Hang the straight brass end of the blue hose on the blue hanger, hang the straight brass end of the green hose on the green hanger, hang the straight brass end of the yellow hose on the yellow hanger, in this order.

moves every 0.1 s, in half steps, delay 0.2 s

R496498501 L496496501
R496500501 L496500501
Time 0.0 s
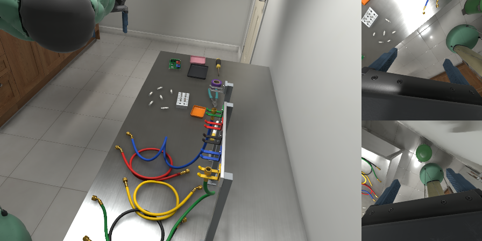C539 R366591276500600500416500446110e281440282 L442601490500600500416500446110e449542367

R496506501e514524491 L496506501e494514489
R496516501e512534490 L498516502e494524489
R498526500e512544490 L498524502e494534489
R498532500e512550490 L496532501e494540489
R496540501e514556491 L496540501e494546489
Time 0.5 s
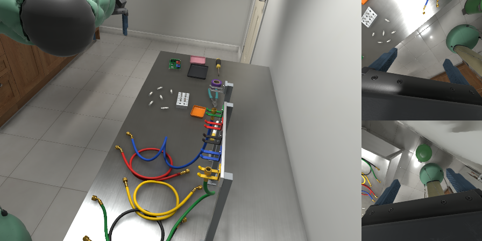C539 R366595276500600500416500446110e281444282 L442605490500600500416500446110e449546367

R496548501e517560489 L496548501e494550489
R496546501e517560489 L498546502e494548489
R498540502e514556491 L496540501e494546489
R496538501e514554493 L496536501e494546489
R496538501e514556493 L496538501e494546489
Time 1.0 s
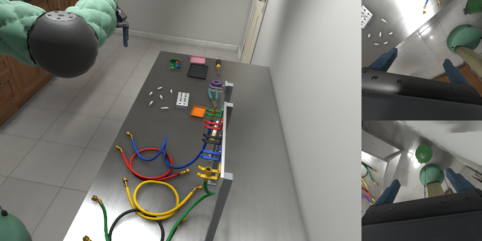C539 R366606276500600500416500446110e282453281 L442617490500600500416500446110e449555367

R496540501e512558490 L498540502e494548489
R498540502e512558490 L498540502e494548489
R498538500e512556490 L496538499e494546489
R498536500e512554492 L496536499e494544489
R496540501e512556492 L496538501e496548489
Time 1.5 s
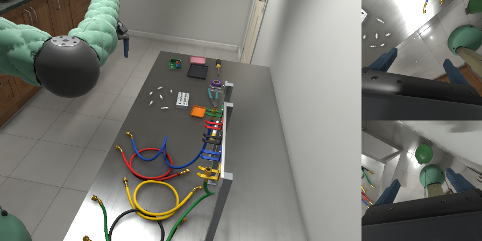C539 R366617276500600500416500446110e282464281 L442628490500600500416500446110e449566367

R496540501e512556490 L498540502e496548491
R496538501e512556490 L498538502e496546489
R498540502e512556490 L498538502e496546489
R498538502e512554492 L496536501e496546489
R496538501e512556492 L496538501e496548489
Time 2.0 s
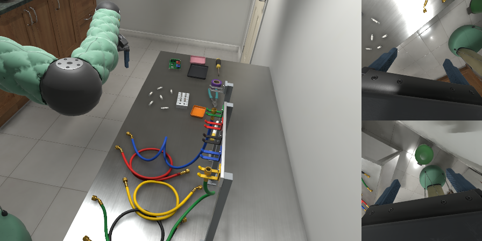C539 R366628276500600500416500446110e282476281 L442639490500600500416500446110e449578367

R496538499e512554492 L496538501e496548489
R496538501e512554490 L498538502e496546489
R498538502e512554490 L498538502e496544489
R498536502e512554492 L498536502e496544489
R498536500e511554494 L496536501e496544489
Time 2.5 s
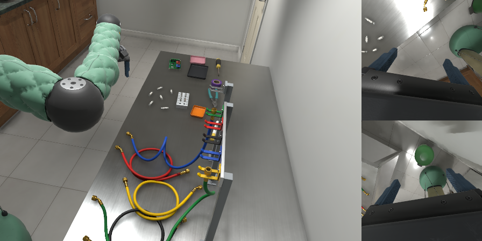C539 R365639276500600500416500446110e282487281 L442650490500600500416500446110e449589367

R496540501e512556492 L496540501e496548489
R496540501e512556490 L498540500e496548489
R498538502e512554492 L498536500e496546489
R498532500e508552493 L498532502e496544491
R496524499e503546495 L496524501e496540491
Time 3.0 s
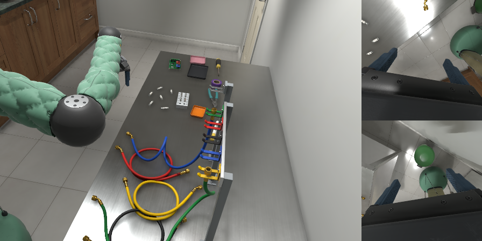C539 R366650276500600500416500446110e282498281 L442661490500600500416500446110e449600367

R496514501e506534493 L496512501e496528491
L496504501
hold
hold
hold
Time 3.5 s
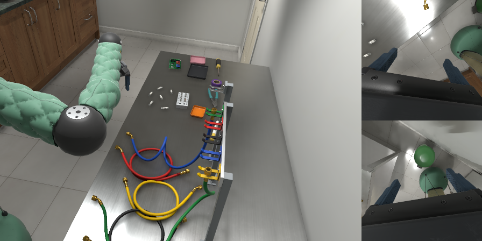C539 R366655276500600500416500446110e281505282 L442666490500600500416500446110e449607367

hold
L513490487497496495497
L529480470494492489490
L546468451489488483500
L558460439486484480491
L573452430483480476500
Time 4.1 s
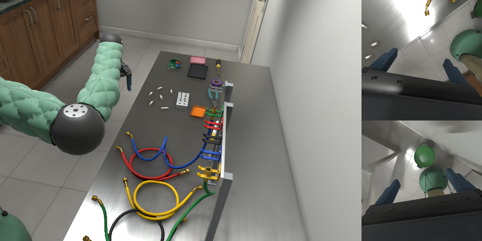C539 R366656277500600500416500446110e281505281 L445665487504600498417502444101e448604364

L580448424481478473492e467440446
L583446420482478471500
L584446418482476471492
L581446422482476471500
L580446424482478471492
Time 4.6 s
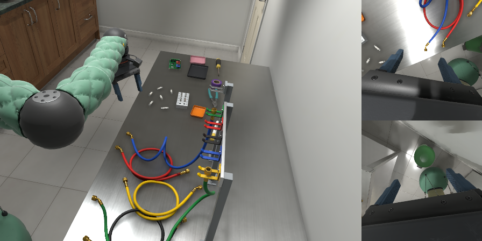C539 R365656276500600500416500446110e281505282 L465653468527595487431510429084e441587352

L583444422482478471500
L583444422482478471492
L583444420482478471500e447470443
L580444424484478472492
L580444424484478472500
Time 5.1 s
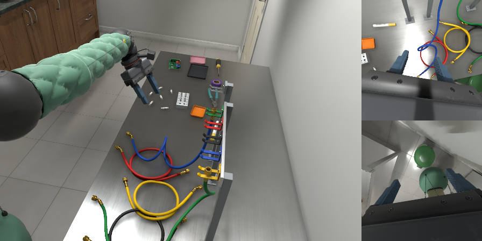C539 R365656276500600500416500446110e281505282 L491637444556580480453512413060e426569336

L580442424482478471492
L578442427482478471500
L575444429483478474494
L567452439485480476500
L554460449488484479500
